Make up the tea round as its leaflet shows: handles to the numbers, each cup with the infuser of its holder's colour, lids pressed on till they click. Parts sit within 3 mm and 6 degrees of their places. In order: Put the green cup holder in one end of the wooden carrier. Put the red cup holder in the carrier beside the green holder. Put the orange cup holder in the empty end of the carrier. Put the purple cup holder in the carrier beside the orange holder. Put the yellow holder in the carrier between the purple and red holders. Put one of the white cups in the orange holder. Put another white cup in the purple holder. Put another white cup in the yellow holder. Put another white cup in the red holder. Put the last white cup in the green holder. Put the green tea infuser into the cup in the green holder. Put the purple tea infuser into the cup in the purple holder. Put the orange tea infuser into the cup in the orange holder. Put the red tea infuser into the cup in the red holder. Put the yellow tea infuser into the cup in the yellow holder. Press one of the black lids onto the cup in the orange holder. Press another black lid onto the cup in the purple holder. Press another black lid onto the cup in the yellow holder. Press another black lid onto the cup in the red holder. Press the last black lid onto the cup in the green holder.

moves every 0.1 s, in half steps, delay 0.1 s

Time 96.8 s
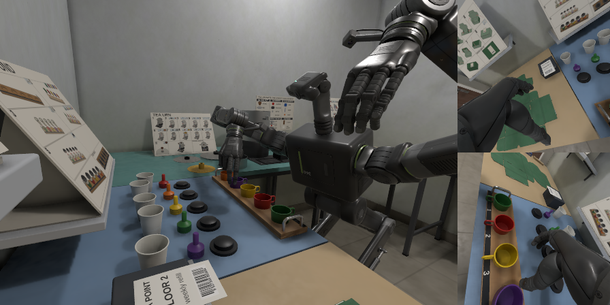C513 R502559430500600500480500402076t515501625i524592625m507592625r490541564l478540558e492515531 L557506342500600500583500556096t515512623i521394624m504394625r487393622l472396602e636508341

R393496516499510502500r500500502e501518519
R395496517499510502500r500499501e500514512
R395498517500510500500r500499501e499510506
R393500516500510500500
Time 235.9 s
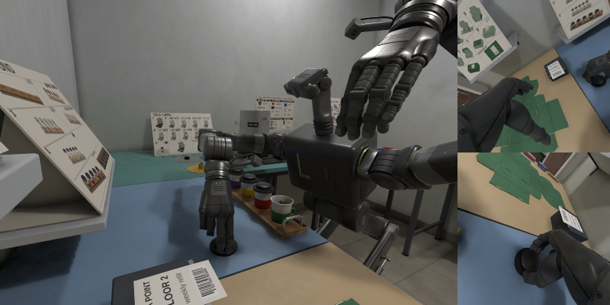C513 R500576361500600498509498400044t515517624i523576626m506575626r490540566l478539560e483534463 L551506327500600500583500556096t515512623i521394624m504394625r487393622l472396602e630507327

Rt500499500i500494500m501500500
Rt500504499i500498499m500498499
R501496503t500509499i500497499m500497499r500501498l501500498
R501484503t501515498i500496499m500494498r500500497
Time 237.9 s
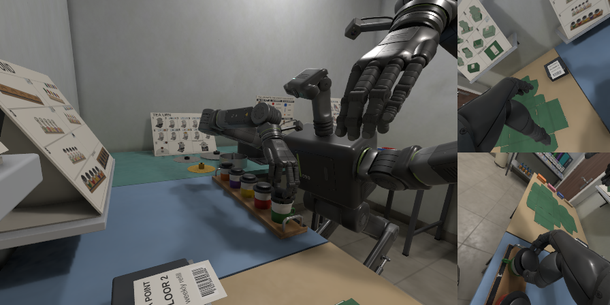C513 R539555388500600498526498403041t515518624i523574625m506573625r490543556l478542551e483517473 L551506327500600500583500556096t515512623i521394624m504394625r487393622l472396602e630507327

hold
R498500499
R497504498
R498508499
R500510500
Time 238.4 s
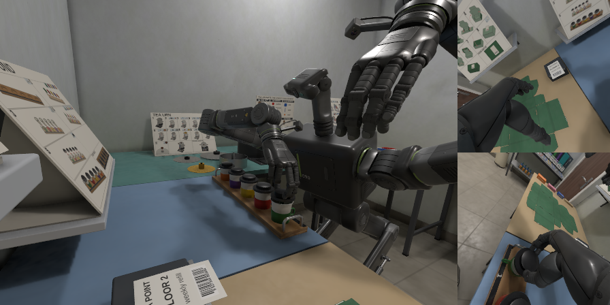C513 R539555387500600498526498403041t515518624i523574625m506573625r490543556l478542551e483518472 L551506327500600500583500556096t515512623i521394624m504394625r487393622l472396602e630507327

R501514503
R501518503
R501518503
R501518503
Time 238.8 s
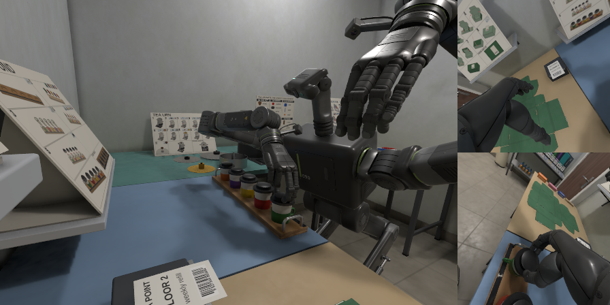C513 R539558387500600497526497403041t515518624i523574625m506573625r490543556l478542551e483519472 L551505328500600500583500556096t515512623i521394624m504394625r487393622l472396602e630507327

R501518503
hold
R501508503
R501500503
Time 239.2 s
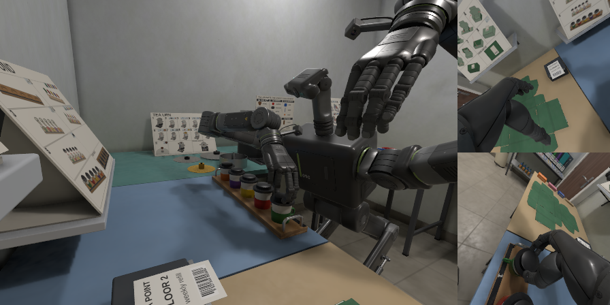C513 R539558387500600498526498403041t515517624i523573625m506572625r490543556l478542551e483519472 L551506328500600500583500556096t515512623i521394624m504394625r487393622l472396602e630507327

R500498504
hold
hold
hold
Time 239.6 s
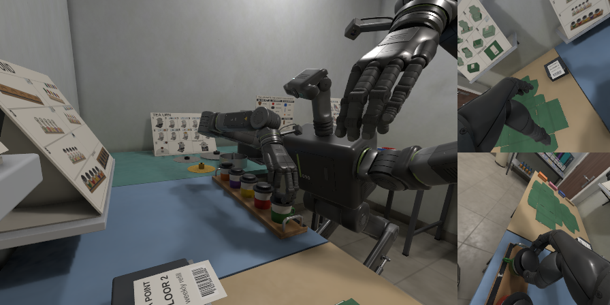C513 R539558387500600498526498403041t515517624i523574625m506573625r490543556l478542551e483519472 L551506327500600500583500556096t515512623i521394624m504394625r487393622l472396602e630507327

hold
R501498503t500506499i500497499m500497499
R501496503t501500500i500499500m500499500e502494501
Rt500499500i500501500m500501500
Rt500499500i500502500m500502500
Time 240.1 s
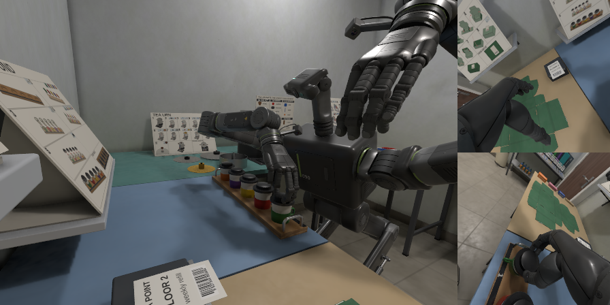C513 R539558387500600498526498403042t515516624i524574625m506573625r490543556l478542551e483518472 L551506327500600500583500556096t515512623i521394624m504394625r487393622l472396602e630507327

Rt500498500i500503500m500503500
R502496501t500497500i500503500m500503500
R500488500t500492500i500508500m500510500r500499504l500499503
R499476502i500509500m500511500
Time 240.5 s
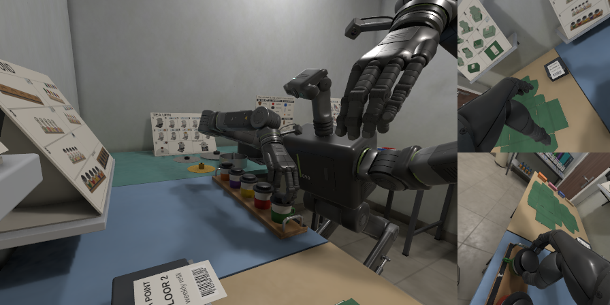C513 R539557387500600498526498403051t515512624i524579625m506578626r490543556l478542551e483518472 L551506327500600500583500556096t515512623i521394624m504394625r487393622l472396602e630507327

R498454503r500498507l501498506
R496436502i500504500l500499503
R490418501r500501503l500500503
R481408501r500500502l500500502e511464504
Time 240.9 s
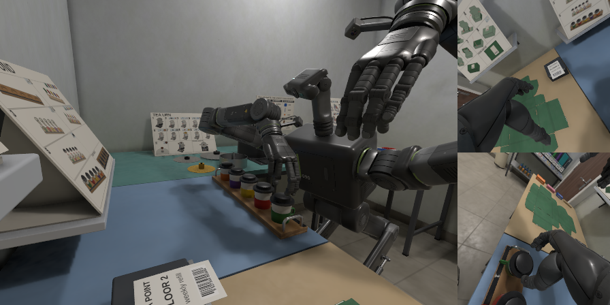C513 R538548387500600498526498403064t515507624i524586625m506586625r490541563l478540556e485514473 L551506327500600500583500556096t515512623i521394624m504394625r487393622l472396602e630507327

R468412500r500500502e512470507
R454422499e507480509
R450448498l501500501
R454474499r500499501
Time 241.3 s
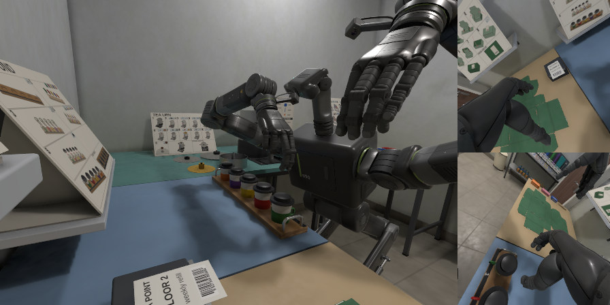C513 R531531386501600498526498403064t515507624i524586625m506587625r490541565l478540558e486509474 L551506327500600500583500556096t515512623i521394624m504394625r487393622l472396602e630507327

R470492499
R488496500l500499501
hold
hold
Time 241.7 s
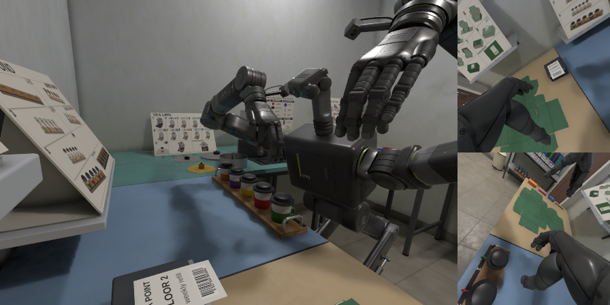C513 R526530385501600498526498403064t515507624i524586625m506587625r490540566l479539559e486510475 L551506327500600500583500556096t515512623i521394624m504394625r487393622l472396602e630507327

hold
hold
hold
hold
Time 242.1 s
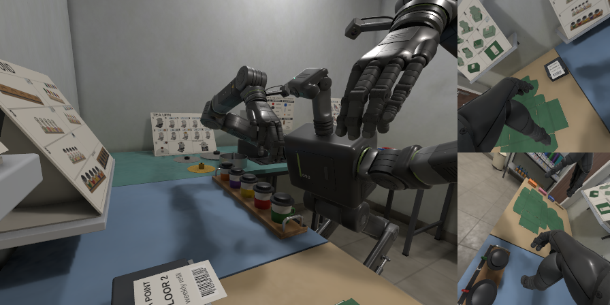C513 R526530385500600498526498403064t515507624i524586625m506587625r490540566l479539560e486510475 L551506327500600500583500556096t515512623i521394624m504394625r487393622l472396602e630507327

hold
hold
hold
hold
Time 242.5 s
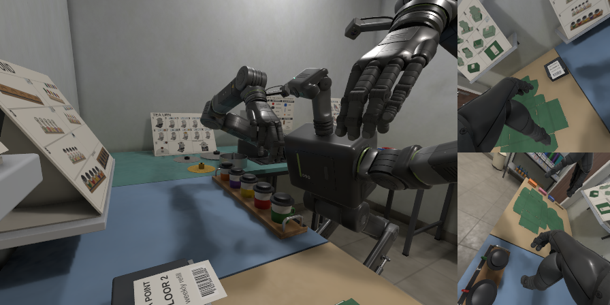C513 R526530385500600498526498403064t515507624i524586625m506587625r490540566l479539560e486510475 L551506327500600500583500556096t515512623i521394624m504394625r487393622l472396602e630507327

hold
hold
hold
hold
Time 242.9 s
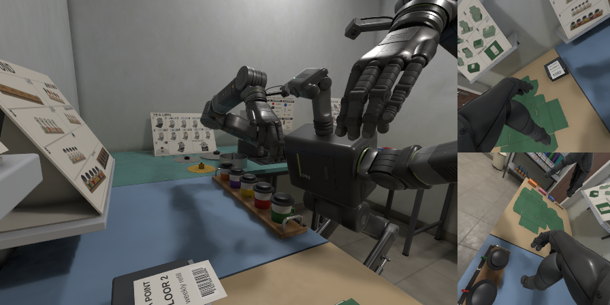C513 R526530385500600498526498403064t515507624i524586625m506587625r490540566l479539560e486510475 L551506327500600500583500556096t515512623i521394624m504394625r487393622l472396602e630507327

done
